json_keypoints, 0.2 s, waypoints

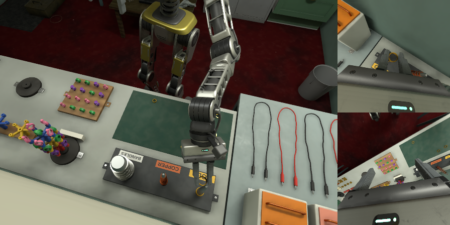R 402 35 401, 0 0 -100, 0 100 0, 110. L 663 523 181, 57 41 -71, 59 -81 1, 25. Base. Camera 799 484 759, -42 -24 -88, -51 86 1
{"right": {"points": [401.9, 34.8, 520.9, 402.0, -30.2, 400.9, 402.0, 99.8, 400.8]}, "left": {"points": [594.2, 473.9, 266.4, 676.3, 505.2, 181.6, 649.7, 541.7, 181.3]}, "base": [0.0, 0.0, 0.000]}

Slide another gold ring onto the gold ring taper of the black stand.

{"right": {"points": [402.1, 34.7, 520.6, 402.2, -30.4, 400.6, 402.1, 99.6, 400.5]}, "left": {"points": [599.5, 490.4, 264.0, 674.3, 532.1, 179.4, 662.6, 548.3, 179.4]}, "base": [0.1, 0.0, 0.000]}
